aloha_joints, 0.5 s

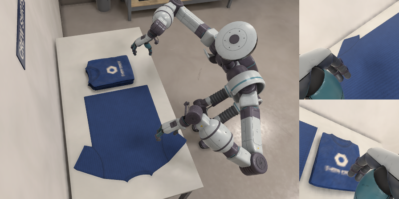R joints 144 64 -86 121 -104 99 -106, 663 -299 258, -11 0 -99, 92 -38 -10, 89, tips 21 3 153, 30 113 155, 6 113 154. L joints 97 70 -39 123 68 -89 44, 675 351 204, 0 0 -100, -100 0 0, 80, tips 22 -10 154, 30 -109 156, 6 -113 154. Torso joints 292. Base. Camera 1028 937 1509, -20 -54 -82, -96 27 6
[1.701, 1.221, -0.686, 2.142, 1.179, -1.557, 0.762, 0.67, 0.022, -0.010, 0.154, 0.030, -0.109, 0.156, 0.006, -0.113, 0.154, 2.520, 1.113, -1.502, 2.110, -1.808, 1.729, -1.843, 0.75, 0.021, 0.003, 0.153, 0.030, 0.113, 0.155, 0.006, 0.113, 0.154, 0.292, 0.000, 0.000, 0.000]

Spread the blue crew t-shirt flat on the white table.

[1.607, 1.356, -0.710, 2.285, 1.177, -1.436, 0.841, 0.64, 0.021, -0.011, 0.153, 0.030, -0.106, 0.155, 0.006, -0.105, 0.154, 2.446, 1.089, -1.564, 2.203, -1.910, 1.572, -1.821, 0.62, 0.022, 0.011, 0.153, 0.030, 0.106, 0.155, 0.006, 0.105, 0.154, 0.291, 0.000, 0.000, 0.000]
